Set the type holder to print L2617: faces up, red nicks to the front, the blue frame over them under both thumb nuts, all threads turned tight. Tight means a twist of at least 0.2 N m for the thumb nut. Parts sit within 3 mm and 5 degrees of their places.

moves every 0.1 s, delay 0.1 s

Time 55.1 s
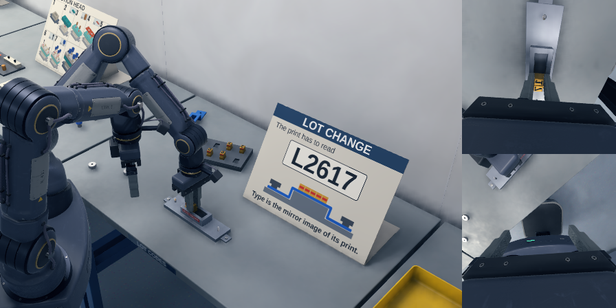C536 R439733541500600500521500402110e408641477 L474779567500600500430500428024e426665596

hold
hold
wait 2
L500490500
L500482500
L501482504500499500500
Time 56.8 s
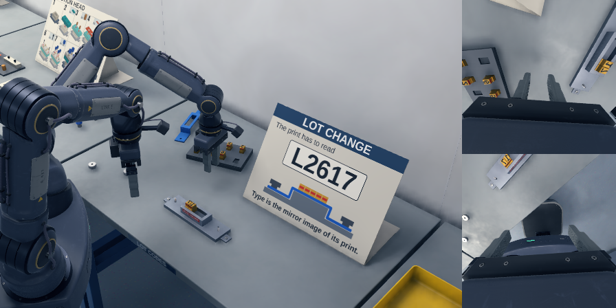C536 R439733541500600500521500402110e408641477 L487769605500600500448500414032e421668609

L511500537500494500500
L507500526501496500500
L505501519501497500500
L506502522500496499500
L508505530500494499500
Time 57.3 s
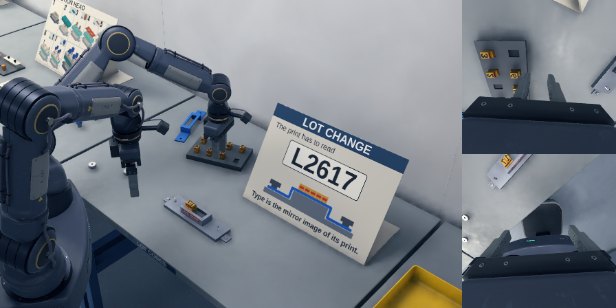C536 R439733541500600500521500402110e408641477 L492770621499600500455500410032e423673614

L507507533500494500500
L506508528500495500500
L503504517
L501501506
hold
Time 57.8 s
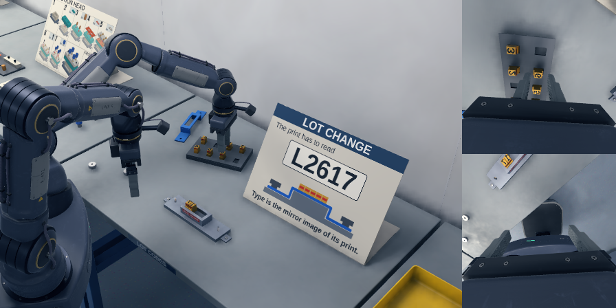C536 R439733541500600500521500402110e408641477 L495773634500600500463500407032e426681619

hold
L499499499
hold
L499503500
L499511500
L499517500
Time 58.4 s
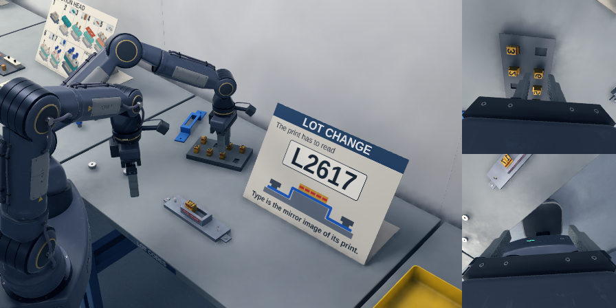C536 R439733541500600500521500402110e408641477 L495774634500600500463500407032e426681619

L499517500
L499512500
hold
hold
L499499499
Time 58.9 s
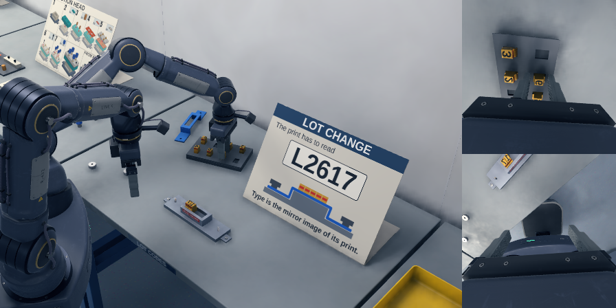C536 R439733541500600500521500402110e408641477 L495781634500600500463500407032e428684620

L499499499500500500468
hold
hold
hold
hold
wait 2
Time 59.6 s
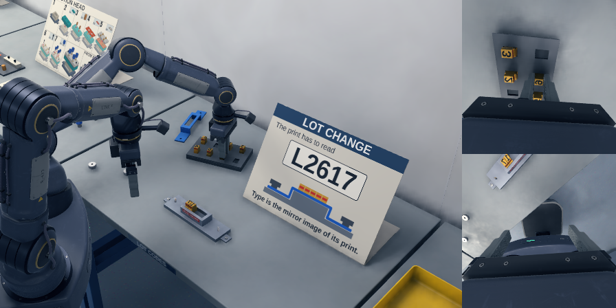C536 R439733541500600500521500402110e408641477 L495781634500600500463500407016e428684620

hold
L499485499
L499473499
L499473498501501500500
L498481494
L495488484500503500500e494490498
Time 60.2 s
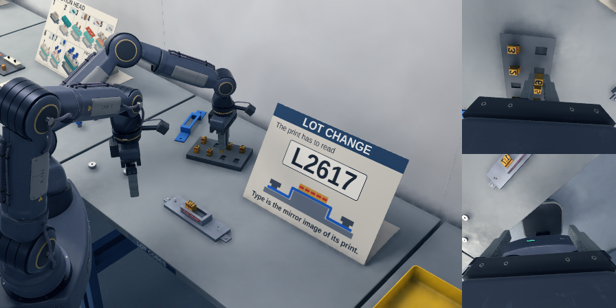C536 R439733541500600500521500402110e408641477 L495772634500600500462500408016e426680619

L492490472500504500500
L488493458500506500500
L486494447500507500500
L485496445500508500500
L485496443500509500500
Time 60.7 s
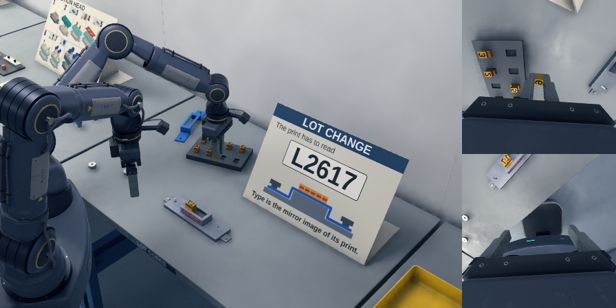C536 R439733541500600500521500402110e408641477 L490769615500600500454501411016e422672614

L486497442500509501500
L486496443500508501500
L486497444499508500500
L486497446499508500500
L488499455500507500500
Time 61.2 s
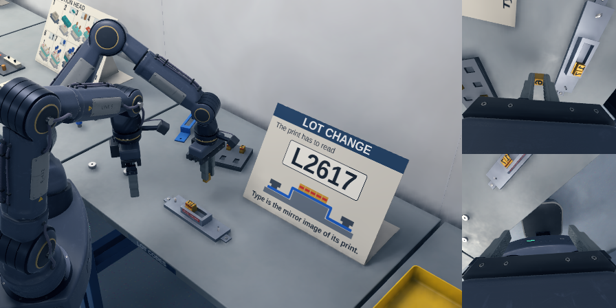C536 R439733541500600500521500402110e408641477 L483768586500600500441500420016e421665604

L491501466500505500500
L492502473500504500500
L492503478500504500500
L491505476500504500500
L490506474499504500500
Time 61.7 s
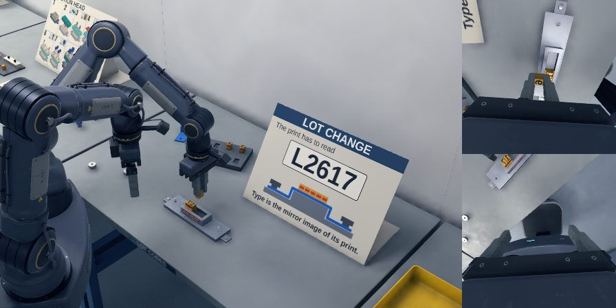C536 R439733541500600500521500402110e408641477 L479769571500600501434500425016e422663597

L493504481500503500500
L497501493
hold
hold
L499499500
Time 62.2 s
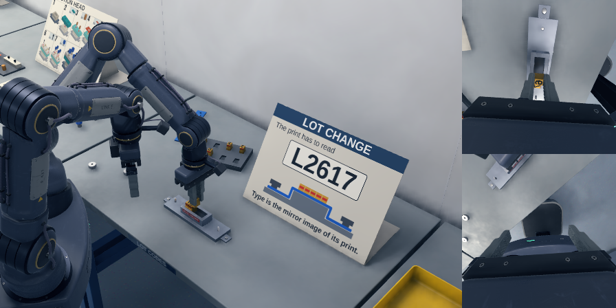C536 R439733541500600500521500402110e408641477 L477770564500600501431500427016e424663594

L499500500
L499506500500501500500
L499512501
L499514501
L499512500
L499511499
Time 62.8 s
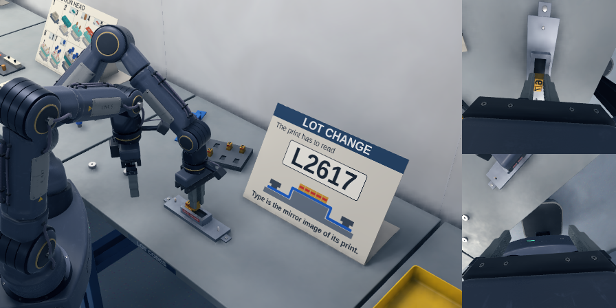C536 R439733541500600500521500402110e408641477 L477775565500600500431500428016e425664594

L499509500
L499505500
hold
hold
L499500499500500500512
hold
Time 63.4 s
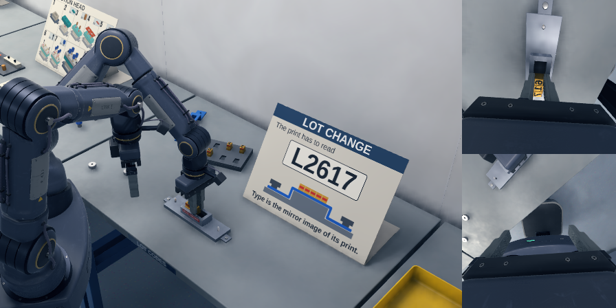C536 R439733541500600500521500402110e408641477 L477778565500600500431500428016e427666594

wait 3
L499499500
hold
hold
L499490500
L500482501
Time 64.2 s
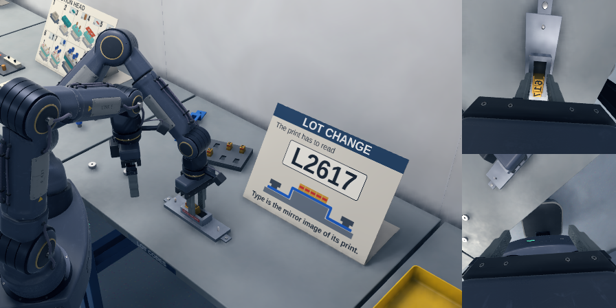C536 R439733541500600500521500402110e408641477 L477779565500600500431500428028e427666594

L502482505
L504487512500498500503
L508491525500496500500
L513492537500495500500
L516493547500494500500
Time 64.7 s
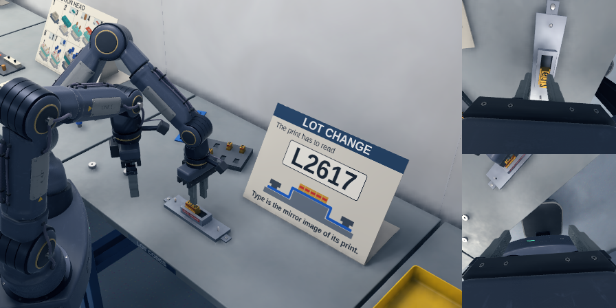C536 R439733541500600500521500402110e408641477 L479772570500600500433500426031e424664597

L517494551500493500500
L517495554500493500500
L516496553500493499500
L515497553500493499500
L515497553501493500500
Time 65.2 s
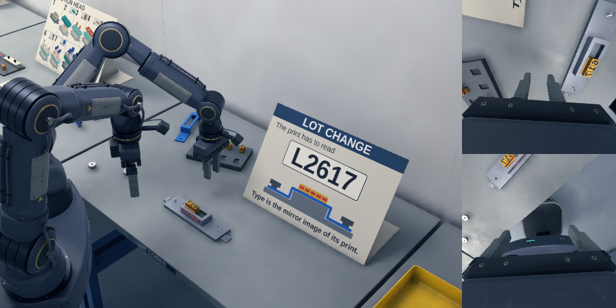C536 R439733541500600500521500402110e408641477 L488769596500600500442500419031e423668607

L514498552501493500500
L513499550500493500500e505519518
L510500544500494500500e504519517
L507501534500496500500
L505501525501497499500
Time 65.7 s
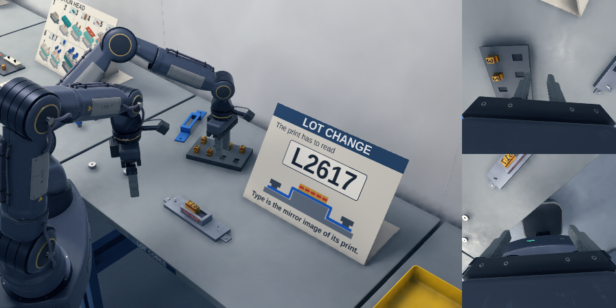C536 R439733541500600500521500402110e408641477 L495769623499600500452499412031e424676616

L505501522501497499500
L506503528501496500500
L508507536500495500500
L509509538500495500500
L508509532500495499500
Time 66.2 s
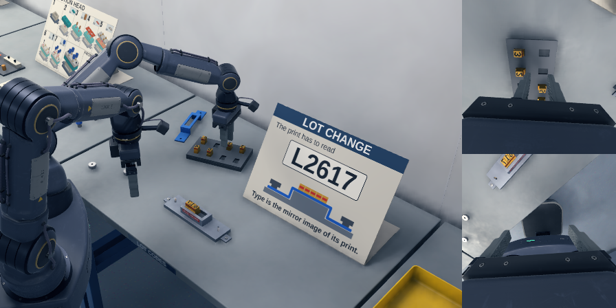C536 R439733541500600500521500402110e408641477 L498770638500600500458500409031e427684620

L504505518
hold
hold
hold
hold
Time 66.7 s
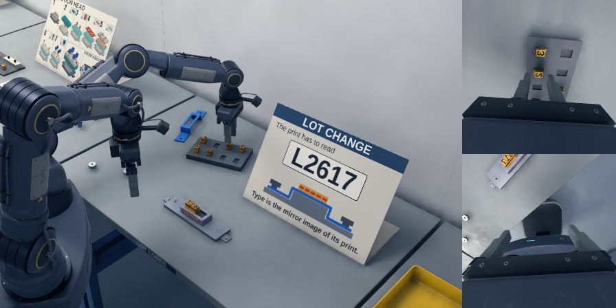C536 R439733541500600500521500402110e408641477 L500773647500600500462500407031e429691622

hold
hold
L500498498
hold
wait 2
L499508500
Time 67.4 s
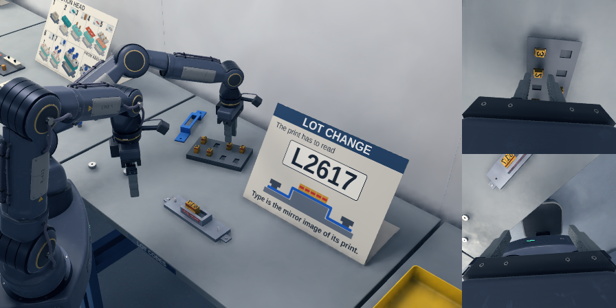C536 R439733541500600500521500402110e408641477 L501773647500600500462500407031e430691622

L500517500
L499519500
L499515500
L499508500
hold
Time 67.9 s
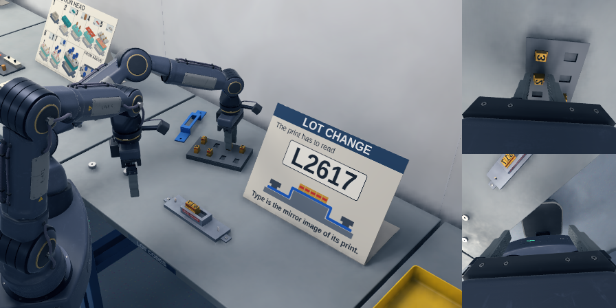C536 R439733541500600500521500402110e408641477 L501781647500600500462500407031e431694623

hold
L499499499500500500469
hold
hold
hold
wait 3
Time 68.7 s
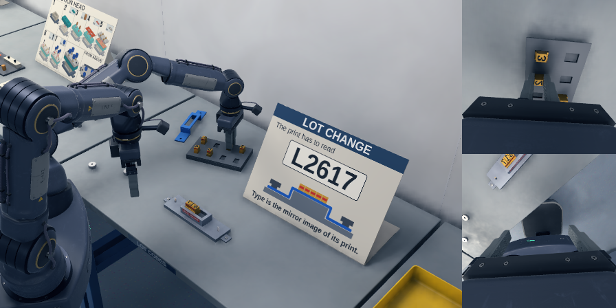C536 R439733541500600500521500402110e408641477 L501781647500600500462500407016e431695623

hold
L499485499
L499474499
L499472498
L499481495
L497486487500501500500
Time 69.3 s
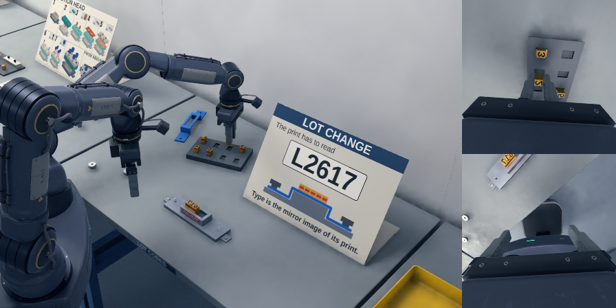C536 R439733541500600500521500402110e408641477 L501774647500600500462500407016e430691622

L496487476500503500500
L493487463500505500500
L491489453500505501500
L489491447500506500500
L489493446500506500500
